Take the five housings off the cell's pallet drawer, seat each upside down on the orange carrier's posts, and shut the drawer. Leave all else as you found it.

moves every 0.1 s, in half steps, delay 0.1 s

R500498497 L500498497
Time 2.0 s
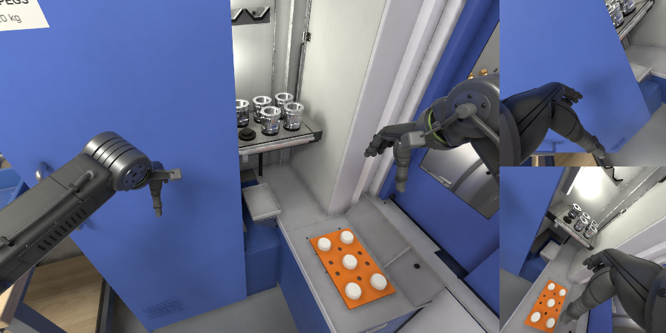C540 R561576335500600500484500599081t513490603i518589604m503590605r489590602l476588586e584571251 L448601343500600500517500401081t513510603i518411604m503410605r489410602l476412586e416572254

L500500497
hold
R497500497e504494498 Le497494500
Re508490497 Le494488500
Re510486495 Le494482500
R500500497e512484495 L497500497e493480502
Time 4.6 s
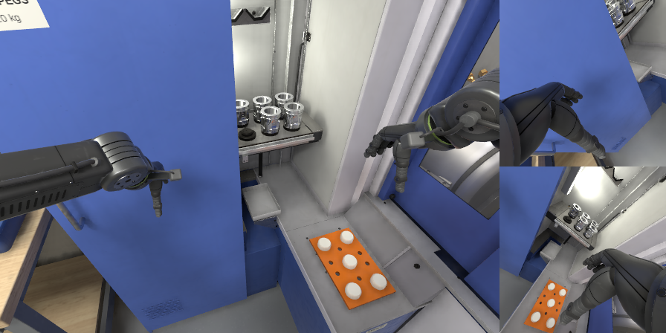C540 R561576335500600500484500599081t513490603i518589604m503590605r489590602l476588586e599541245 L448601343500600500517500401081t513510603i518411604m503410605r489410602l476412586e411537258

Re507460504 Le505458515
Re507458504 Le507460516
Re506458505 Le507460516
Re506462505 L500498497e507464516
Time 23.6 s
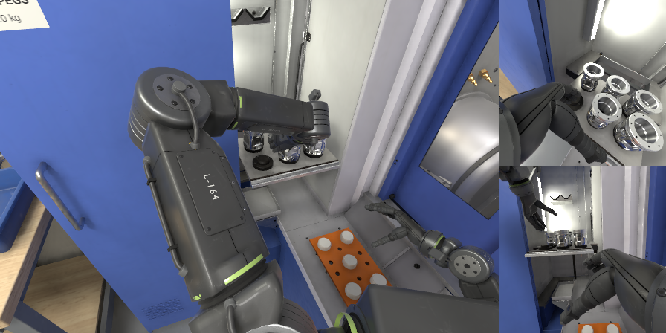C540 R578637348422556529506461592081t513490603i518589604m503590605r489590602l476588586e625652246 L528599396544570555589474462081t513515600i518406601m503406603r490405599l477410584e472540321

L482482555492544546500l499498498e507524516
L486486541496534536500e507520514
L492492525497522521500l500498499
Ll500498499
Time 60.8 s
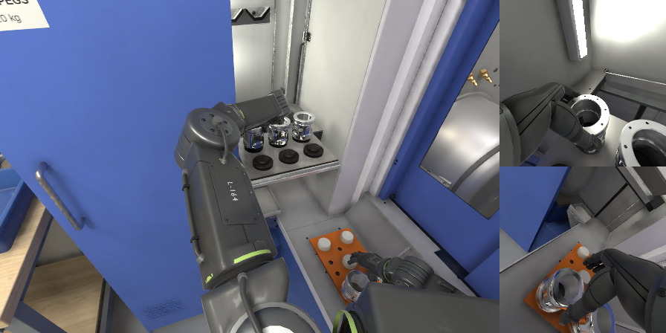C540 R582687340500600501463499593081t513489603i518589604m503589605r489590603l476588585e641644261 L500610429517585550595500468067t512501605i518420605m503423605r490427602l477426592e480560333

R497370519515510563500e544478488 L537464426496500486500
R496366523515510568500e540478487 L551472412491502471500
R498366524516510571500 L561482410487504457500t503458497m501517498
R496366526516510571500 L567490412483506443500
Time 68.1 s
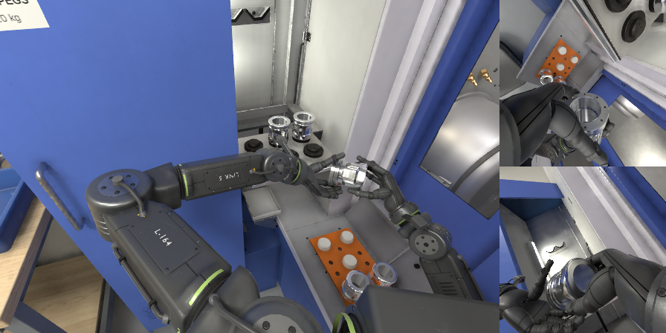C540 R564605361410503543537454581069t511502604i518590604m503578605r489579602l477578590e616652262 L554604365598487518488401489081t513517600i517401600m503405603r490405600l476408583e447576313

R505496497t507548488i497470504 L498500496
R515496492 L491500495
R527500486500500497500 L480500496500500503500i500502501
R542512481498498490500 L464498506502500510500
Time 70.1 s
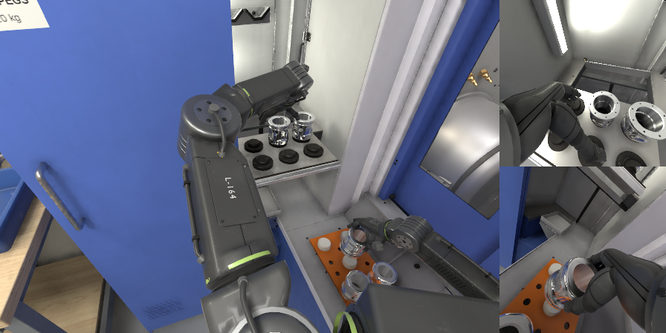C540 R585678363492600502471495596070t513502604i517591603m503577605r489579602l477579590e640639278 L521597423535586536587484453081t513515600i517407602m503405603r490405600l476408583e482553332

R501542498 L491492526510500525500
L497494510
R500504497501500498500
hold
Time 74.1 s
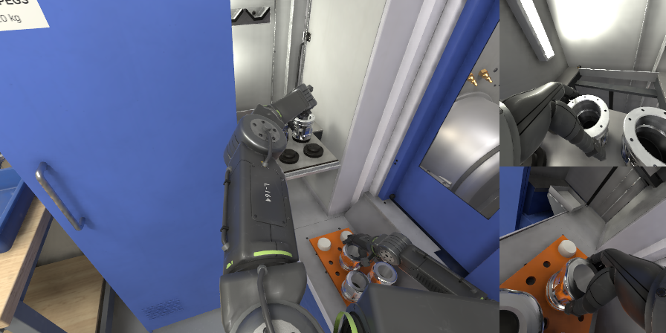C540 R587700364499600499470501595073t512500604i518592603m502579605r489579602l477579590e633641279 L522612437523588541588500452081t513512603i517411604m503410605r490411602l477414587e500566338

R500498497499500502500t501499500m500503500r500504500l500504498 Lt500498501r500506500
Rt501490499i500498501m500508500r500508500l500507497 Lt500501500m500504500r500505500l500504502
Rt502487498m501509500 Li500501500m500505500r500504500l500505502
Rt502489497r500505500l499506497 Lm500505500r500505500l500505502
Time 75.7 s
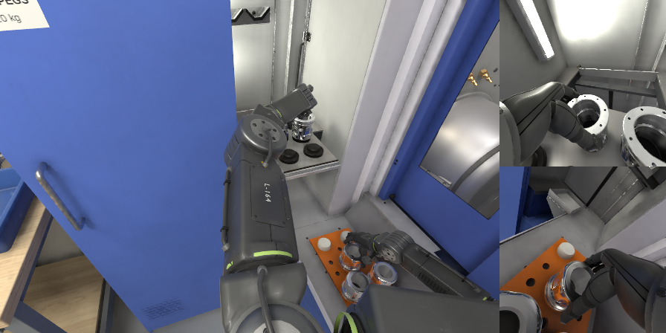C540 R587697364498600499470501595081t513491604i518587605m503590605r489590602l477585587e634641279 L523612436523588541588499452069t513502605i517418606m502422606r490423602l477422591e500566338

R495396493509504526500i500502500 L503466484
R492378488512506542500 L511458462501500498500
R490366484516506555500e548488465 L526460436498500493500e458450485
R489362482518508565500e547490461 L534470414493500481500e440450481
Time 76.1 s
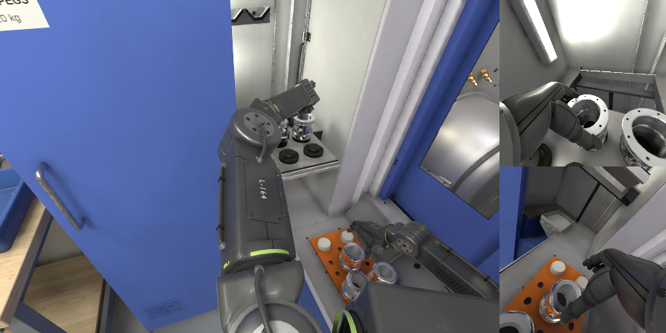C540 R586678363481598505473490596081t513490603i518587605m503590605r489590602l477586587e640640276 L524607433523588541588499452069t512501605i517418606m502421606r490423602l477422591e498562337

R489360482520508569500e538494459 L538478403486500464500
R486362483518508571500 L536488402480502449500
R486362483520508569500 L535494404475502440500
R485362484521508571500 L535496404473502433500
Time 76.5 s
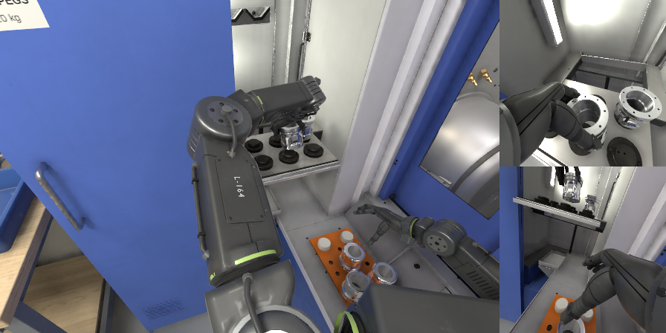C540 R582653361444581517486471595081t513490603i518587605m503590605r489590602l477586587e647639268 L531604417543584535585476453069t511501605i518418606m502421606r490423602l477422591e485555333

R485362484521508571500 L535498404472502431500
R483362483520508572500 L535498404473502430500
R483364483520508572500 L536500405473502430500t504457496i499528500
R483370483520508569500 L536500405473502430500
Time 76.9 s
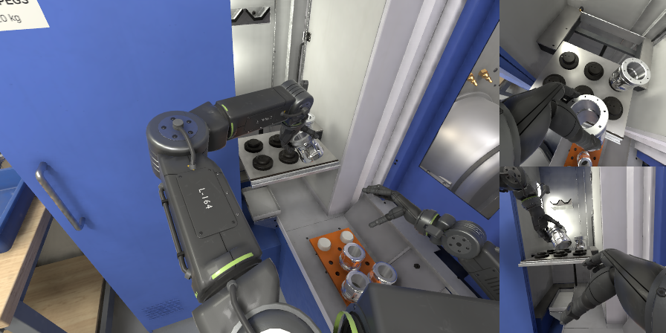C540 R579628359417549529506458590081t513490603i518587605m503590605r489590602l477586587e646641262 L538604400574564522567437460068t511501605i518418606m502421606r490423602l477422591e470558328

R483378486519508564500 L538502403473502430500e435542463
R486402488516508553500 L538502403473502430500
R492432491510506538500 L538504403473502430500
R497460495506504521500 L539502405473504433500t505458496
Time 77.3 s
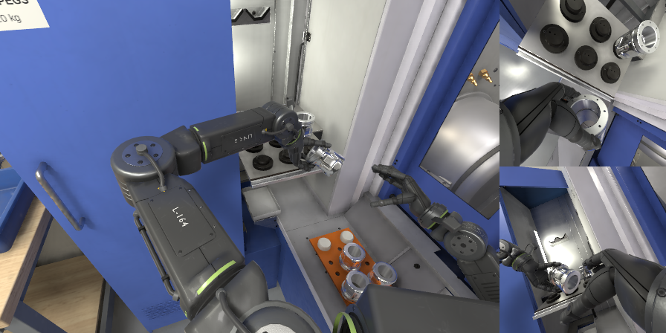C540 R575607357408514536526454585081t513490603i518587605m503590605r489590602l477586587e637647260 L546605383594531514534410472068t511500605i518418605m502421606r490423602l477422591e457566321

L539504407475504434500
R500492497502500504500 L536502421478502442500
L527502441482500456500t506459496
L517500462489500472500
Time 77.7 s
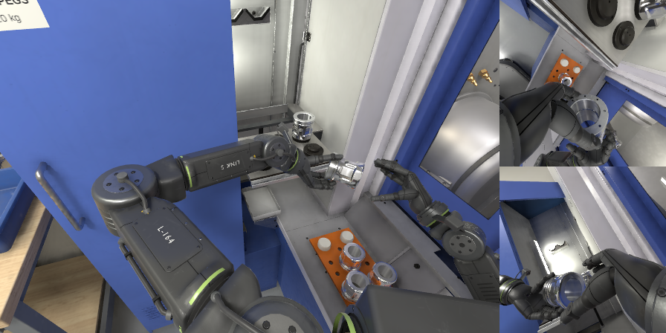C540 R575604357407507537530455584081t513490603i518587605m503590605r489590602l477586587e633648260 L553605368599496511498401486068t511500605i518418605m502421606r490423602l477422591e449575315

L507498480495500485500
hold
Li498529500
L503496497
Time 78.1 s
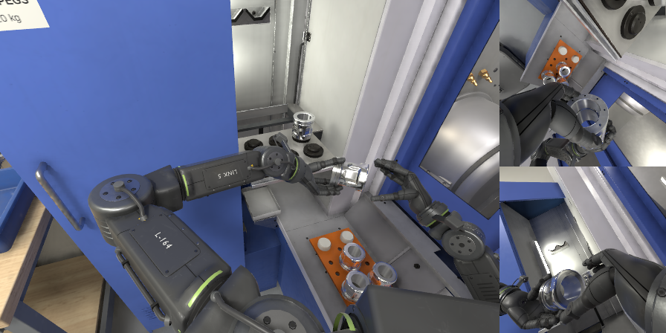C540 R575604357407507537530455584081t513490603i518587605m503590605r489590602l477586587e633648260 L554604365599488511489401490068t513500605i518417605m502422606r490423602l477422591e447579313

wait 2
L503496497
R501500496 L505496497
R501502496
hold
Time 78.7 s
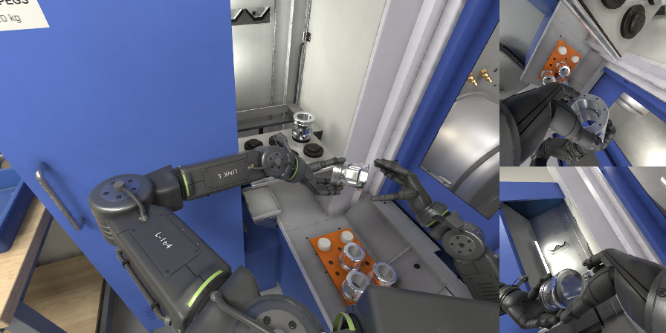C540 R575604357407507537530455584081t513490603i518587605m503590605r489590602l477586587e633648260 L554604365599488511489401490068t513500605i518418605m502422606r490423602l477422591e448579313

Lt503460497i498530501m502519498
hold
hold
R492498501502502501500
R478500505
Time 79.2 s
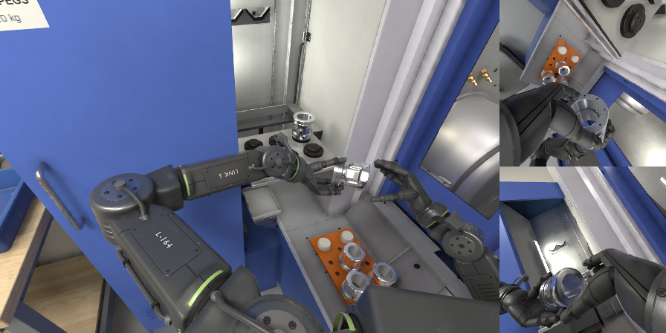C540 R575604356407507537530455584081t513490603i518587605m503590605r489590602l477586587e633648260 L554604365599488511489401490068t513500605i517417605m502421606r490423602l477422591e448579314

R457502513500502503500
R445502519500502503500
R449502517
R461500512502502501500 Lt502460497
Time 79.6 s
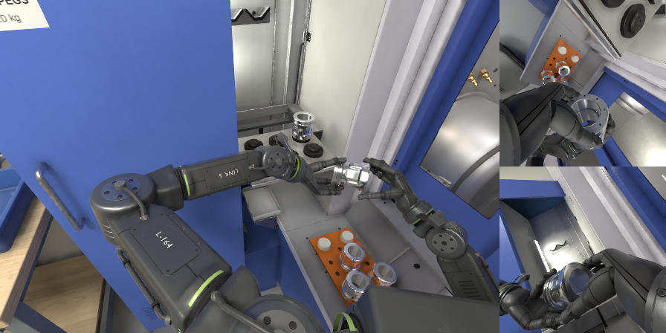C540 R567604359408505538532455583081t513490603i518587605m503590605r489590602l477586587e625650262 L554604365599488511489401490068t513500605i517417605m502421606r490423602l477422591e448579314

R478500505
Ri500501500
Ri499500500
hold
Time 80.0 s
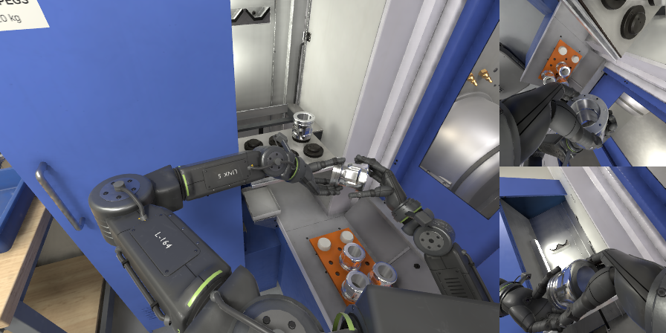C540 R564605361408505539532454583081t513488603i518591604m503590605r489590602l477586587e620651264 L554604365599488511489401489068t513500605i517417605m502421606r490423602l477422591e447579313

Rt500502501i499498501 L505496497
Rm500497500r500498500l500497502
Rm500492500r500492500l500492504
Rt500502501m500489500r500489500l500490504 Lt502461497i498532501m503519498
Rm500489500r500489500l500490503
Rm500488500r500489500l500491501
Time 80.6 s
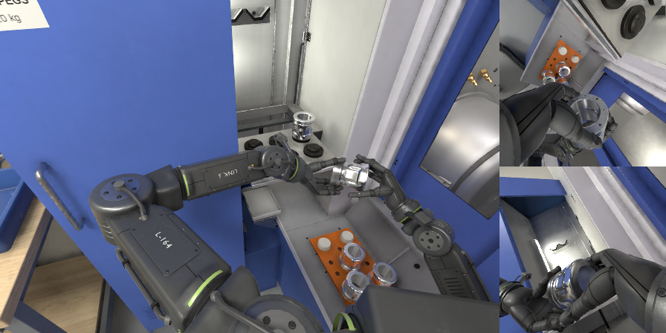C540 R564605361408505539533454583081t513488603i518592603m503582605r489582603l477579590e619651264 L554605365599488511489401490068t513500605i517417605m503421606r490423602l477422591e448579313

Rt500512503i500493502m500499500r500501500l500506498
Rt501532505i499483505m500495500
Rt502550499i499475504m500489499
Rt503551496i499472503m501484498
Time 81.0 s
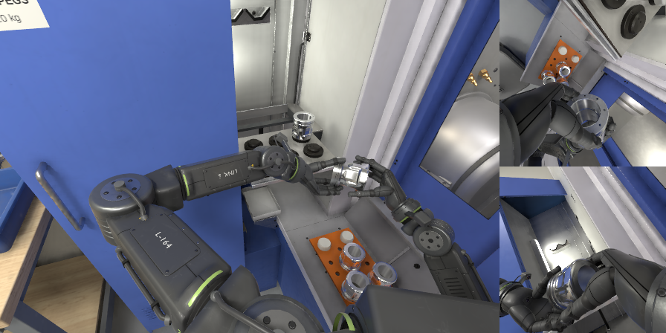C540 R564605361408505539533454583079t512493604i518588604m503581605r489578603l477579590e619651264 L554605365599488511489401490068t512500605i518416605m503421606r490423602l477422591e448579313

Rt503548496i498469504
Rt503543496i497471504m501482498
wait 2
L507496495t501480501i498517502m501510500
Lt499500500i500501500m500501500
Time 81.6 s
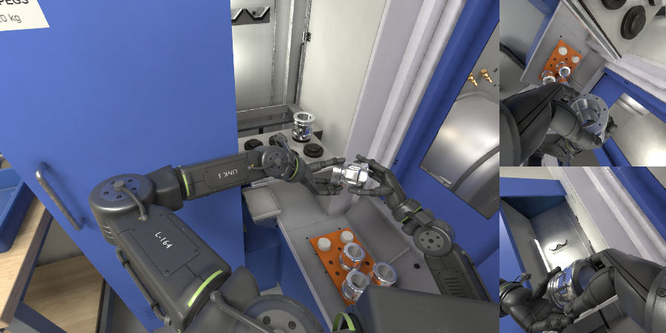C540 R564604361408505539533454583072t512501605i520590604m502581606r489580603l477581589e619651264 L554605365599488512489401490069t513500605i518416605m503421606r490423602l477422591e448579313

Lt500501500i500499500m500499500r500499500l500499500
Lt500501500i500499500m500499500r500498500l500498499
Lt500501500i500500501m500499500r500497500l500497499
Lt500501500i500501501m500498500r500496500l500497499
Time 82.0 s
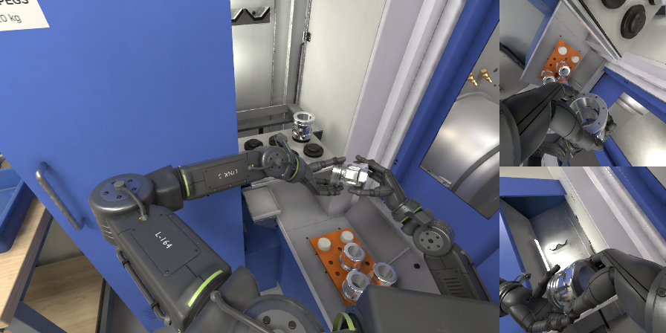C540 R564605361408505539533454583072t512500605i519589604m502580606r489580603l477581589e619651264 L554604365599488512489401490076t513503605i518411604m503418606r490422602l477421590e448579313

Lt500509497i499497498m500489498r500490500l500491495
Rt503542496i496471504m503483498 Lt500513495i499496497m500486497r500486498l500490494
Li499497497m500490497r500488497
Lt500505498i499497497l499493496
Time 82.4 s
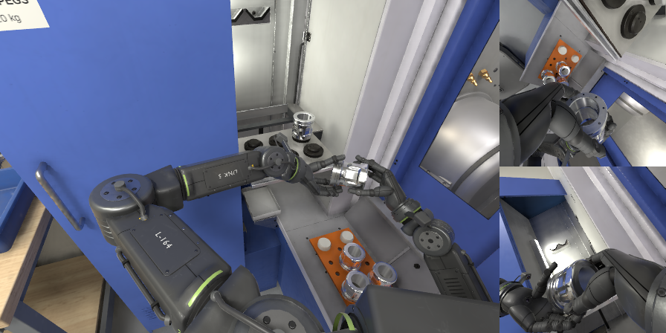C540 R564605361408505539533454583072t512500605i518589604m502580606r489580603l477581589e619651264 L554604365599487512489401490081t513513602i518405602m503407604r490410601l477413586e448579313

Li500498496r500497499
Ll499495497
R507498495i498472503 L498498496i501500497
R519496490e527492496 L488500495l500499499
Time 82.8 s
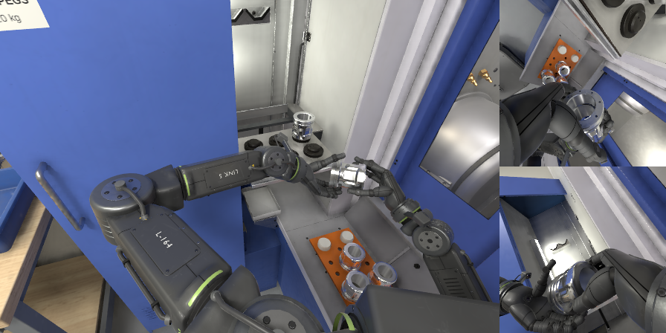C540 R563605361408505539532454583069t512500605i517587605m503578606r489580603l477581589e619651264 L554604365599487511488401490081t513515601i517403598m503405603r490405600l476408583e448579314

R532502488500498494500e555486497 L475502502505502504500i500500501
R543514487498498487500e581478498 L463500513509502511500i500503503m500501500
R539536497496494473500e594470510 L460496537517502523500i500505504
R526564512492490457500e593462527 L467490566527502536500i500504503
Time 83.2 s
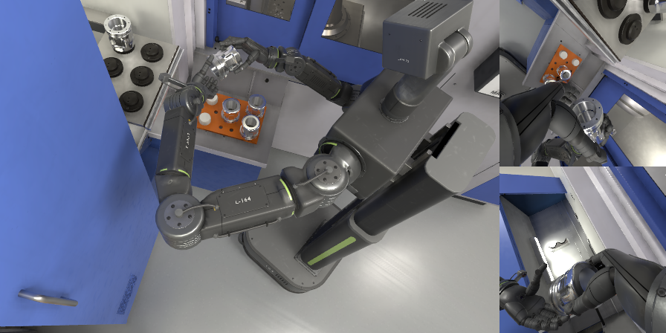C565 R511708428420510441444454569069t511501605i517585605m503578606r489580603l477581589e624750427 L495706415543490590508401486081t513516601i518403599m503405602r490405600l476407582e488680298

R482586521543488460500t506542496r500493500e504454592 L409486526479504557500
R471602520550486453500t505542492i500480500m500483497r501491500l500496502e485452583 L399484537477504565500
R465610517552486452500t498490500i502500497m499491501r500488501l500490503e467454570 L394480542477502569500
R463612514555484450500t497477503i502505497m499499502r500487500l500484502e453458553 L394480544475502571500
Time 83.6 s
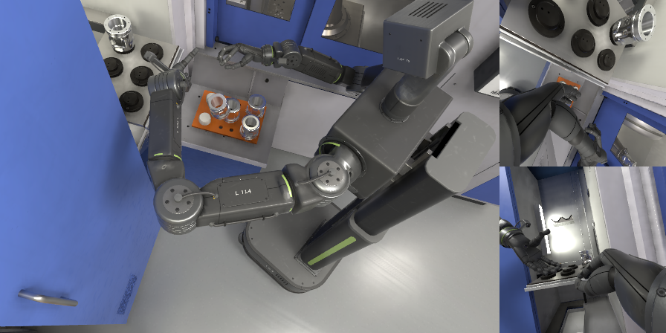C565 R508725431431543442428453552004t516542601i516556608m504561603r490573603l476579590e626743443 L478705419545516588540408497081t513515601i518406601m503406603r490405600l476407582e486675304

R468594511547488457500t497471503i502510497m499508501r500496499l500493501e452466537 L413482537478502561500
R483556507i501510499r500501499e467478519 L450488524486500538500
R496520501512498488500m500506500e485492508 L480494509
R502502498505498497500
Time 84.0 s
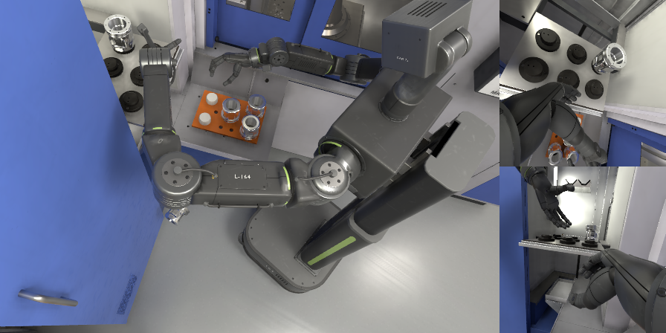C565 R503741434447570452416460536041t512513604i518566605m503566605r490567602l476570592e619737450 L464704425537539584567426505081t513515601i518406601m503406603r490405600l476407582e484669315

hold
hold
hold
hold
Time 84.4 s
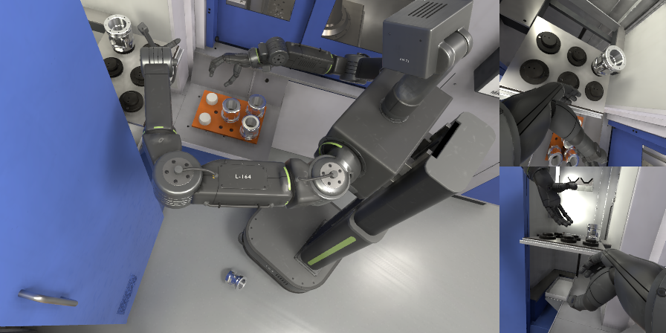C565 R503741433448571452415461535044t512511604i518568606m503568605r490568602l476570592e619737450 L464703425536540584567426506081t513515601i518406601m503406603r490405600l476407582e484669316

hold
hold
hold
hold
